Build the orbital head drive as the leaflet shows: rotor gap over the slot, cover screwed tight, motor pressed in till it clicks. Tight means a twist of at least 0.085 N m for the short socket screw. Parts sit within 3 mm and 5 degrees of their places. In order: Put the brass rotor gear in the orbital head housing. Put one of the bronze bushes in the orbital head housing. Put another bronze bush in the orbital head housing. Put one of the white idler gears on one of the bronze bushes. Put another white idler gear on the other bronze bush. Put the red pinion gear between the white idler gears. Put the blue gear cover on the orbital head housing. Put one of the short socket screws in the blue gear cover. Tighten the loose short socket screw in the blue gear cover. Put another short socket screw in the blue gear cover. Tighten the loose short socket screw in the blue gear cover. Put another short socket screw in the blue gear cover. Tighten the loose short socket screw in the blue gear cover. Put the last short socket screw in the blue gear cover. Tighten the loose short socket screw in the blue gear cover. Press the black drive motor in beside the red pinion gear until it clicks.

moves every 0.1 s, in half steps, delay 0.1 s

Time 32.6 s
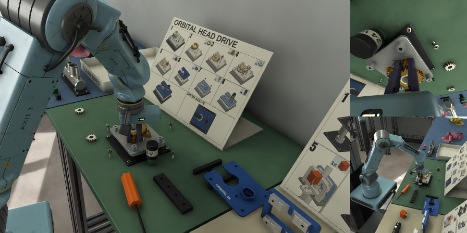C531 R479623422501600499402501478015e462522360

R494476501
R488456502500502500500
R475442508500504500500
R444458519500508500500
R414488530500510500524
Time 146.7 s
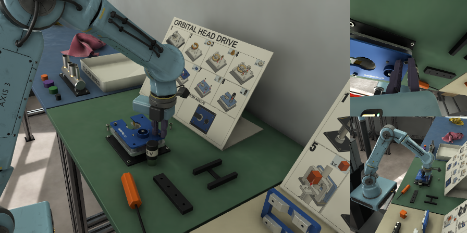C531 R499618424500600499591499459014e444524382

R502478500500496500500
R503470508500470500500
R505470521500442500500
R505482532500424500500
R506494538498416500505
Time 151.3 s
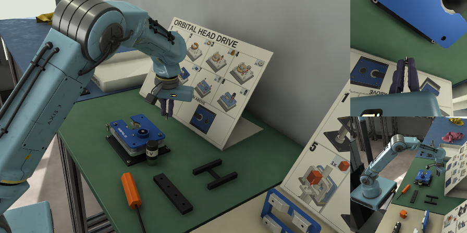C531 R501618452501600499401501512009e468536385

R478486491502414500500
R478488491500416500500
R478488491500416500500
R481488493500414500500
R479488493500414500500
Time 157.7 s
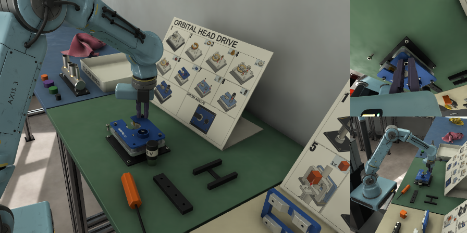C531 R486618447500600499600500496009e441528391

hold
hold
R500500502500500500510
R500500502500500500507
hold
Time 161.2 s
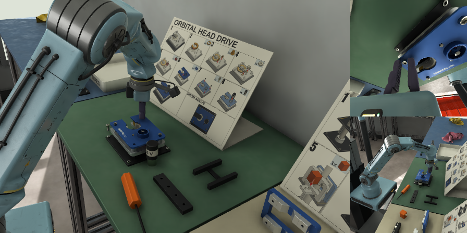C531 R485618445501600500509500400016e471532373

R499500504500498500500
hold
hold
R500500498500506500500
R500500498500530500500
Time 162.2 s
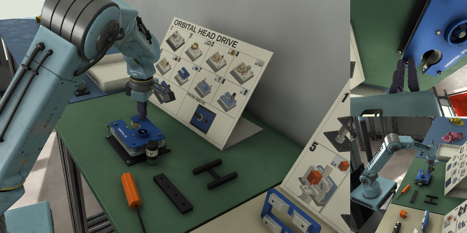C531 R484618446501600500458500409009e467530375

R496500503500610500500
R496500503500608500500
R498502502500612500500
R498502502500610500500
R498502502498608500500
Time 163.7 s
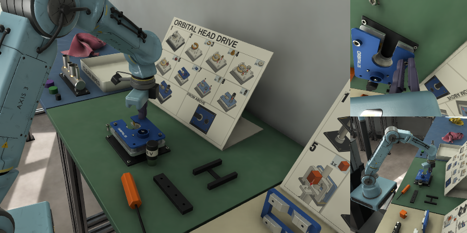C531 R485618448501600499536500593009e448528387

R502500498502610502500
R502500498502610500500
R502500498502608500500
R500500498502594500500
R500500498502574500500
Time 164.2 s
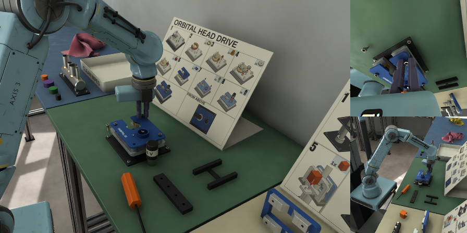C531 R486618447501600499598500518009e442528391

R500500500500540500500
R500500500
R500500500500502500500
hold
hold
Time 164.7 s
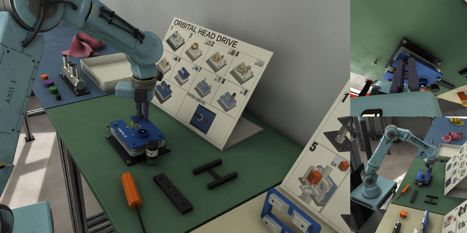C531 R486618447500600499599499483009e440528392

R500500500502500500510
R500500500502500500508
hold
hold
R500500500498494500500
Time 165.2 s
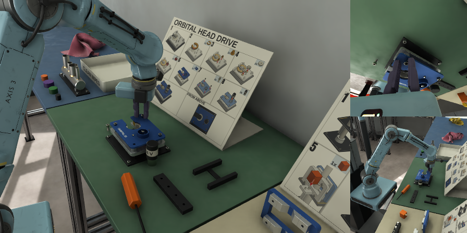C531 R486618447501600500598499483017e440528392

R502494502498468500500
R505490503500438500500
R503490506500414500500
R499492506498394500500
R497496507498386500500
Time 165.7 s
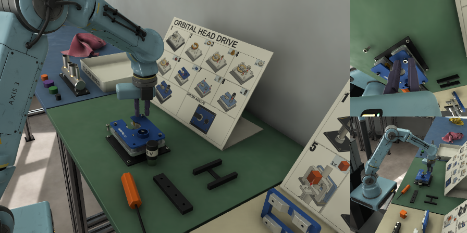C531 R486616447501600499594500534017e443528390

R497500507500388500500
R495500505498386500500
R494500503498386500500
R492500503498388500500
R492500501498390500500
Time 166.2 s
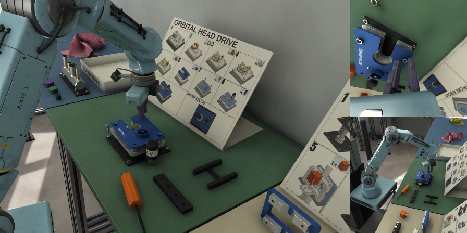C531 R485616449501600499515501599017e449528386

R492500499500388500500
R493500497500388500500
R495500495498388500500
R495500495498386500500
R497500492498388500500
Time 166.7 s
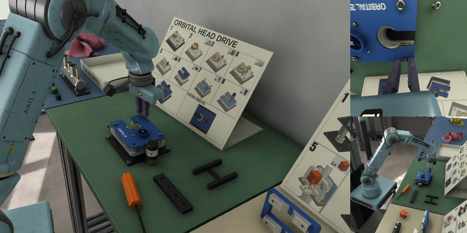C531 R483616448501600499421502562017e454527382

R497500492500392500500
R499500492500392502500
R501500494500394500500
R501500494500392500500
R503500493498392500500
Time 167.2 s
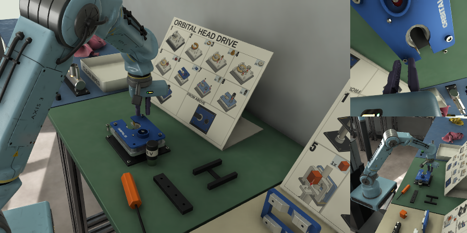C531 R483616446501600500406501465017e460528378

R505500493498392500500
R505500495500394500500
R506502497500392500500
R508506499500390502500
R508508499500400502500e539518488
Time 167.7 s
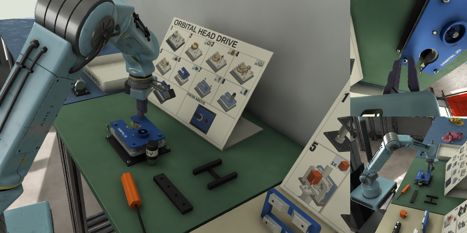C531 R484616445501600500481500402017e466529374

R506510499500416500500
R502510502500440500500
R499504504500472500500
R499500504500494500484
hold
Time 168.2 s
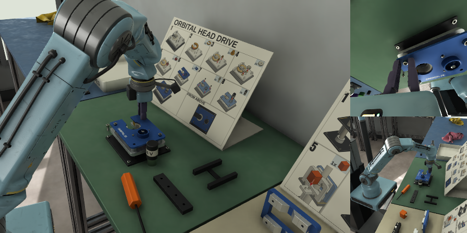C531 R485618446501600500536500407017e473533372

hold
hold
hold
hold
R500500500500516500500
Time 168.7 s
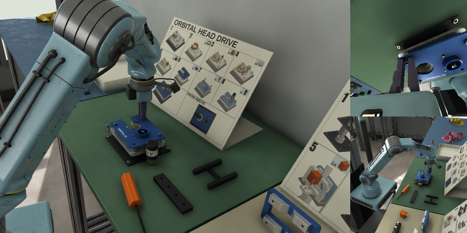C531 R485618446501600500535500406009e473533373

R500500498500546500500
R498500498500574500500
R498500500500596500500
R498500500500604500500
R498500500500608498500
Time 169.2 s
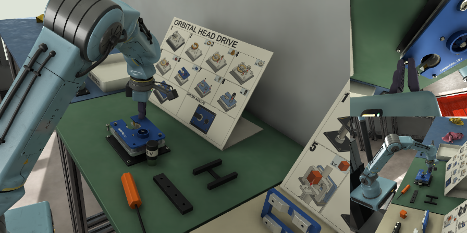C531 R484618446500600500476500403009e469531374

R498500500500608498500
R498500500500608500500
R498500502500610500500
R498500502500610498500
R498500502498608500500
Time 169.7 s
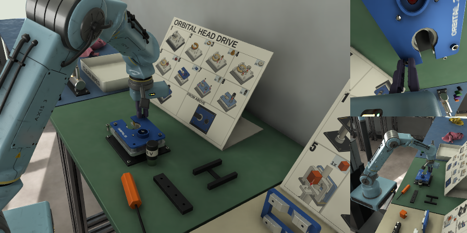C531 R484618447501600500405501469009e462529378

R498500502500608500500
R500500502500610500500
R500500502500612500500
R500500502500614500500
R500500502500616500500
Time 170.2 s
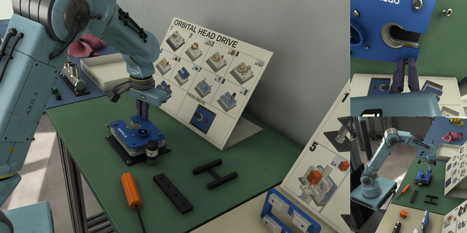C531 R484618448501600500424501565009e455528382

R500500502500614502500
R502500500500612502500
R502500500500614502500
R502500500500614500500
R502500500500614500500
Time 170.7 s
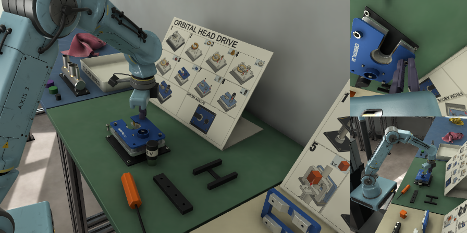C531 R485618448501600499521501598009e449528386

R502500498502612500500e483500511
R500500498502612500500
R500500498502614500500
R500500498502612500500
R500500498502598500500
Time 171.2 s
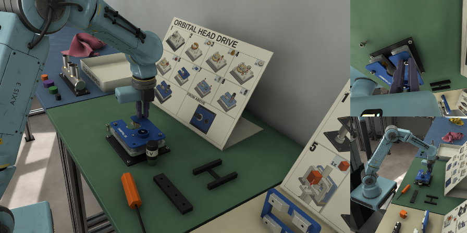C531 R486618447501600499596500530009e443528390

R500500498502576500500
R500500500502542500500
R500500502502514500500
hold
R500500502500500500500
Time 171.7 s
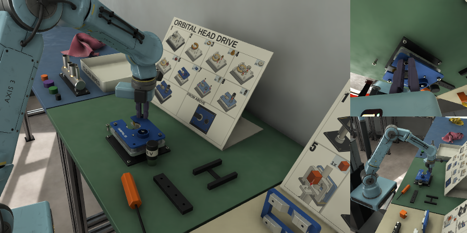C531 R486618446500600499599500483009e439528392

hold
hold
R500500502500498500510
R500500502500498500507
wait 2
R500500500500494500500
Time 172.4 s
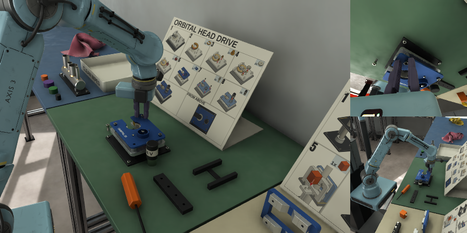C531 R486618447500600499599499483016e440528392

R502494502500470500500
R505490503500440500500
R503488504500412500500
R501492506500394500500
R499496506498388500500
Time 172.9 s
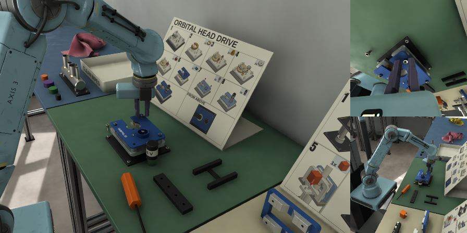C531 R486617447501600499597500524016e442528390

R497500507498386500500
R495500505498386500500
R492500503498386500500
R492500503498388500500
R492500501500386500500
